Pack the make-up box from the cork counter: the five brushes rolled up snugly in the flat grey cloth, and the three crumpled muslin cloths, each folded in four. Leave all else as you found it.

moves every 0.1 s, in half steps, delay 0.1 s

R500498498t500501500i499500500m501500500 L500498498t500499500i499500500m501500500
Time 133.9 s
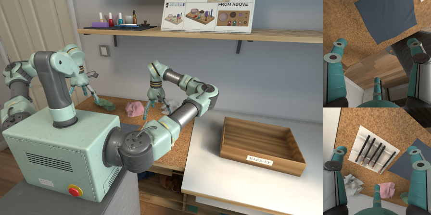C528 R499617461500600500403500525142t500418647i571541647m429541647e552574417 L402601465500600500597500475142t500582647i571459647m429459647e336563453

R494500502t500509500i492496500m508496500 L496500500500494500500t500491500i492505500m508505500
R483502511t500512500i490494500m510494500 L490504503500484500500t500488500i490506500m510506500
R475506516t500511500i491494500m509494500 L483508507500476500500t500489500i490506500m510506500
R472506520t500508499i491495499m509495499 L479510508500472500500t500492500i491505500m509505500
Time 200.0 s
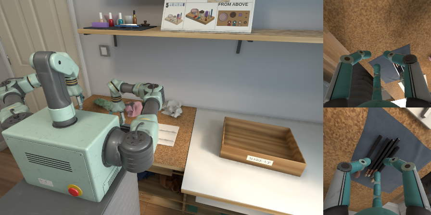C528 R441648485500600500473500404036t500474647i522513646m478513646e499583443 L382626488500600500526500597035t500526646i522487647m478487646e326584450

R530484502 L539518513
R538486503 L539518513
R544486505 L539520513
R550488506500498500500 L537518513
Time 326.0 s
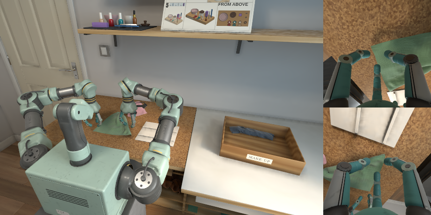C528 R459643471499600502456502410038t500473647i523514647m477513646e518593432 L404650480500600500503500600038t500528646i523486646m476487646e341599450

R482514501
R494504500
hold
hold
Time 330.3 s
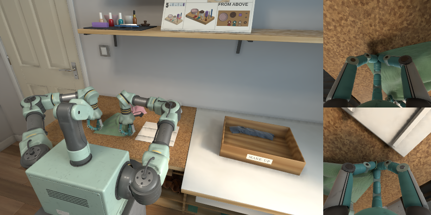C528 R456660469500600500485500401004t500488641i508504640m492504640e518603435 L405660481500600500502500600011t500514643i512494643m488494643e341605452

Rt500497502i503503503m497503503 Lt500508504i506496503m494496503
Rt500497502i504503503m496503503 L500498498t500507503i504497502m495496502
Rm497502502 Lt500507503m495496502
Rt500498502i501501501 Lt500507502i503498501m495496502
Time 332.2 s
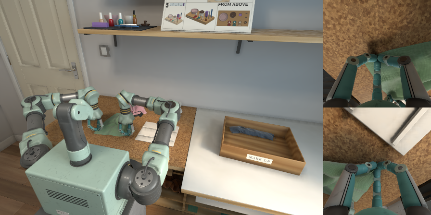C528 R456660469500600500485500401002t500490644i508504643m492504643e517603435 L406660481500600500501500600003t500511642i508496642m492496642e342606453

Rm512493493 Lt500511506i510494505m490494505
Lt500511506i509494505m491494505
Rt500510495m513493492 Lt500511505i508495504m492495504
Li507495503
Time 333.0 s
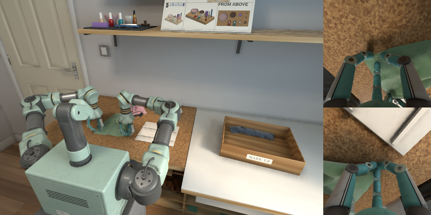C528 R456660469500600500485500401002t500491644i507505644m492504643e517602435 L406659481500600500502500600025t500520648i518489648m482490648e342605452

Ri490494494m510494494 L498494496500486500500t500527500i520488499m479488500
Rt500507497i491494495m509494495 L498494494500480498500t500523498i510494498m487493498
Rt500506497i492495495m509495495 L501496492498480498500t500505498i502499498m497499498
L499496490498480498500t500492499i497502499m504502499
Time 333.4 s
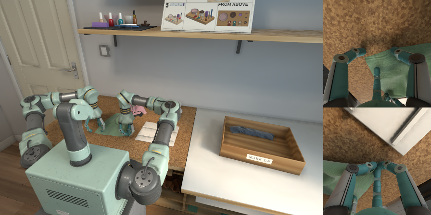C528 R456660469500600500485500401002t500491644i508505644m492505644e518602435 L406659480501600500492500600065t500545647i532481647m467481647e341605452

Rt500506497i493496496m508496496 L499496488500480498500t500489500
Rt500505498m507496497 L499496486500478498500
Ri494496497 L499498486500478498500t500497499i499501500m501501500
Rt500504498m506496497 L499498486498478498500
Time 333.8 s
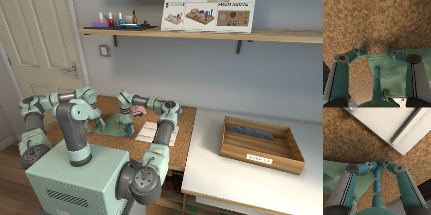C528 R456660469500600500485500401003t500490645i508505644m492505644e518602435 L405658479502600500481501598053t500535647i530482647m470482647e340606452

Ri495497497m505497497 L499498488498478498500
Rt500503499i496497498m504497498 L499496490498478498500
Ri496498498m504498498 L499498492500480500500
Ri497498499m503498499 L500502494500486500500
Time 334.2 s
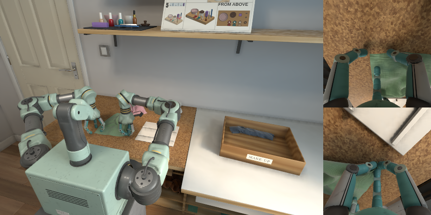C528 R456660469500600500485500401003t500490645i508505644m492505644e518602435 L405658477504600499467502594052t500534646i529483647m470483647e338607451

Rt500502499 L500506496500492500500
Ri498499499m502499499 L502510498
Rt500501500m501499500 L500510498
Ri499500500 L502510498
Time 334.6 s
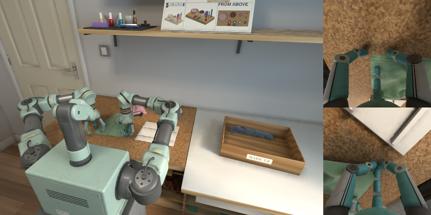C528 R456660469500600500485500401003t500490645i508505645m492505644e518602435 L405659476504600499463502593052t500534646i529483646m470483647e338608451

Rt500501500
Rt500500501i500500501m500500501
Rm499500501 Lt500499500i498500500m503502499
Ri501500501 Lt500495499i494503499m508504498
Lt500493499i491505498m510506497
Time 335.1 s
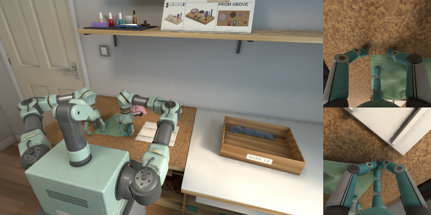C528 R456659469500600500485500401004t500490646i509505646m492505645e518602435 L405660476503600500463502593051t500534646i530483646m471484646e338608451

Rm499500501
Lt500494499
Lt500489498i490506497m509505497
L504508494t500485496i487508495m513507495
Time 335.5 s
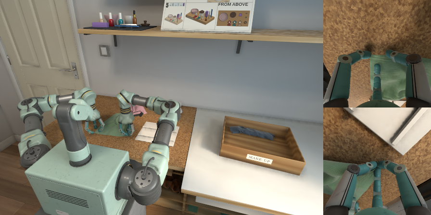C528 R456659469500600500485500401004t500490646i509505646m492505645e518602435 L405660477503600501463500593033t500530645i520489644m482490643e338608451

L506508494t500485496i488507495m512507495
R500502498 Lt500487496i491505496m509505496
Lt500491498i494503498m506504498
Lt500493499i495503499m505503499
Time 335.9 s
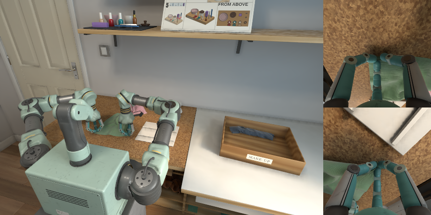C528 R456659469500600500485500401004t500491646i509505646m492505645e518602435 L405661477503600500463501593005t500515641i508496639m493496639e338609451

Li495502499m505502499
R502498498 L500498498500500500500t500496500i494502499m506502499
Lt500495500i493503498m507503498
Lt500494499i492503497m508503497
Lt500494498i491504496m509504496
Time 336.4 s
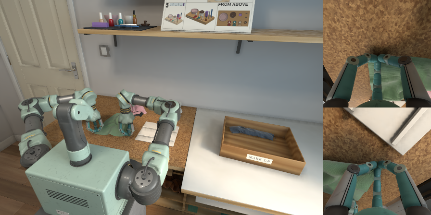C528 R456659469500600500485500401004t500490646i509505646m492505646e518602435 L405661477504600500463501593000t500510642i507497641m495498641e338609451

R500498498 Lt500493498m509504495
Li490504495m510505495
Lt500493497m510505494
Lt500493497i490505494m511505494
Lt500492497i489505494
hold
Lt500492496m511506493
Lt500492496i488505493m512506493
Lt500491496
hold
Li488506493m512506492
Rt500503499i495498498m504498499 L502500496t500493496i490505494m510505493
Rt500508496i489494494m510494494 L500496496t500499499i497500498m502501498
Rt500513493i483491489m516491489 L500490496t500507502i506495502m493495502
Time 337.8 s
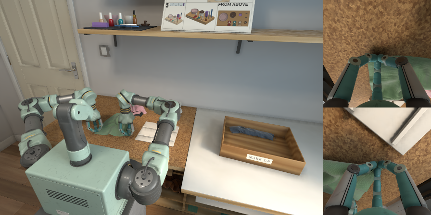C528 R456659469500600500485500401003t500490646i509505646m492505646e517602435 L405660477503600500463501593000t500509644i506498643m495498643e338608451

Rt500514492i482490488m517490488 L498482496t500509503i509494504m490493504
L494474500500502494500t500512502i512493503m487492503
L486470501501508486500t500517501i516491502m484490502
R502494498502502502500 L476466502502512478500t500515501i514492501m486492501
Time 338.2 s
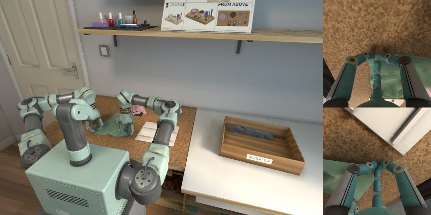C528 R456659469500600500485500401002t500491646i508504646m492505645e517602435 L405658477504600500463502593018t500518646i514492646m486492646e338607450

R500486500504504504500 L464462503502516472500t500510500i510494500
R498470502505504508500 L456456505502516472500t500504500m495497500
R496454504507504509500 L451452506500516472500
R495438508507506509500 L451452508500516472500
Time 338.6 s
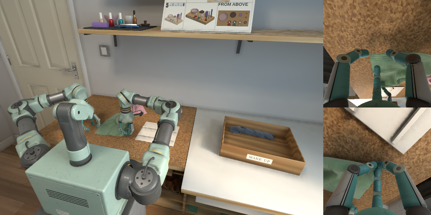C528 R455656469497600502483501401002t500491646i508504646m493505645e519601434 L398651478521598500473506596049t500533647i528484646m472484647e327610442

R495428510507506509500 L453454507500516470500
R493420510507506511500 L457456507502514470500
R493420508509506511500 L462456503504512468500
R492418503509508511500 L466456503506508468500
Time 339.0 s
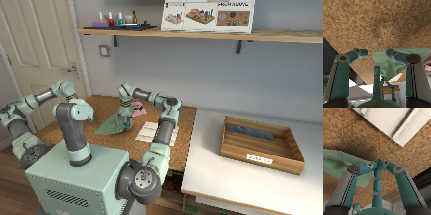C528 R454646471493600506480504402002t500491646i508504646m493505645e519596433 L392644479536593497482510598050t500533647i528484646m471483647e321611436

R494418502509510515500 L466456501509506467500
R492412501509514517500 L466456501509506467500
R494408500509516519500 L466456503509506465500
R492400499509516519500 L470458504509506465500
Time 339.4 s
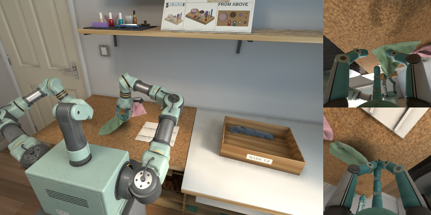C528 R452632472485598512474507404002t500492645i508504646m493505645e520590430 L386637480554584499489508599050t500533647i528484646m471483647e315614429

R492394501508516521500 L472460502509506465500
R490388501508516521500 L476464500509506467500
R492386499508516521500 L478468500509506467500
R492386499509516519500 L482474501509506467500
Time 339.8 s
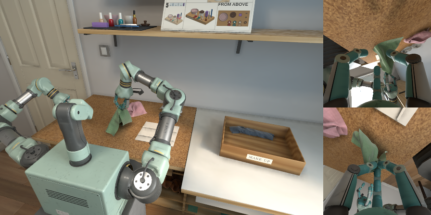C528 R450614473475595518463508407002t500492645i508504646m493505645e521583427 L381630481570571501494505600050t500533647i528484646m471483647e311617423

R492386499509516519500 L486482501509506467500
R490390499509516519500 L492488499506506472500
R492394499508516521500 L498494498503504482500
R494402500508516521500
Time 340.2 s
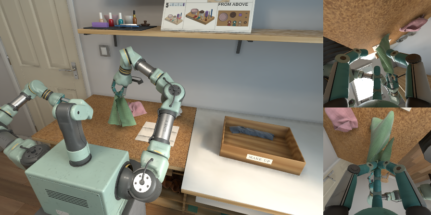C528 R448594474467591526454508412002t500492645i508505646m493505645e518575422 L378626482583556501498501600050t500533647i528484646m471483647e308619419

R496408498510516521500e485476487
R494420498511516519500e489482489
R494432498511516519500
R496446498509516519500 L500496498
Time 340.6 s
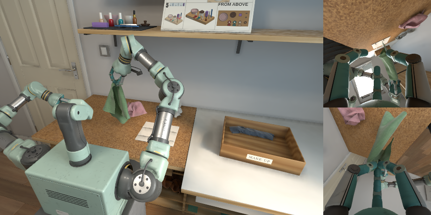C528 R447577474458584535443506418002t500492645i508505646m493505645e516569419 L378626482585553500499500600050t500533647i528484646m471483647e308620419

R500462496508516521500
R502476496507512517500
hold
hold
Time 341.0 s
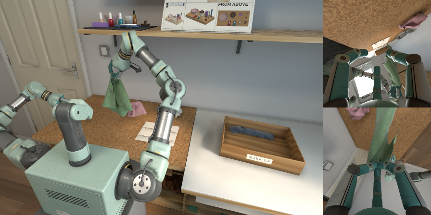C528 R446571474453578542436504423002t500492645i508505646m493505645e518569418 L378626482585553500499500600050t500533647i528484646m471483647e308620419

hold
hold
hold
hold
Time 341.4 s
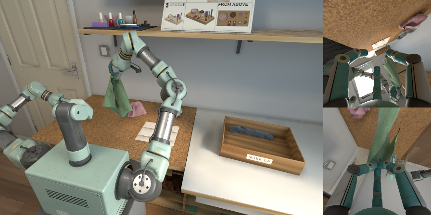C528 R446570475453577543436503424002t500492645i508505646m493505645e519569418 L378626482585553500499501600050t500533647i528484646m471483647e308620419

R502500496
hold
hold
hold
